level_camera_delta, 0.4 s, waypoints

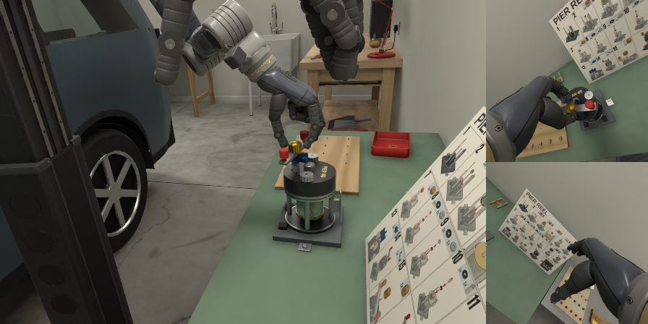R 1 40 251, 0 100 0, 100 0 -8, 96, tips 15 -12 123, 21 106 124, 4 106 125, -13 107 122, -28 104 102. L 79 249 626, 0 100 -1, -99 0 16, 27, tips 16 -25 125, 23 -68 126, 6 -68 125, -10 -41 62, -22 -40 57. Base. Camera 1288, -3 42 91, 100 8 0

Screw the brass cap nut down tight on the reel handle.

R501500500 L499502499502428500501t499500500i500500500m500501499r500500503l500500502 B500500500
